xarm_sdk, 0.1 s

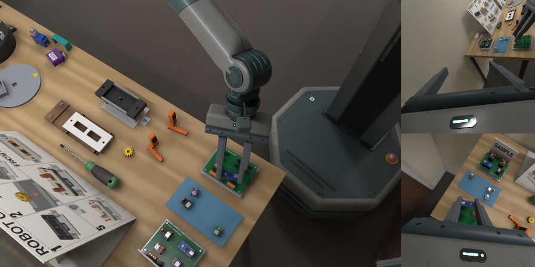R 588 -91 78, 42 27 -87, 54 -84 0, 38. L 608 275 240, 70 -53 -48, -70 -65 -31, 128. Camera 795 71 851, -27 -33 -90, -72 70 -4
right.set_servo_cartesian([587.6, -90.7, 78.0, 179.9, -29.5, 32.8])
right.set_gripper_position(252)
left.set_servo_cartesian([607.6, 274.8, 239.8, -146.8, -55.1, -75.3])
left.set_gripper_position(850)

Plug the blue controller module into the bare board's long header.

right.set_servo_cartesian([545.4, -92.4, 72.1, 179.7, -29.9, 15.1])
right.set_gripper_position(190)
left.set_servo_cartesian([608.0, 274.9, 239.6, -146.7, -55.1, -75.4])
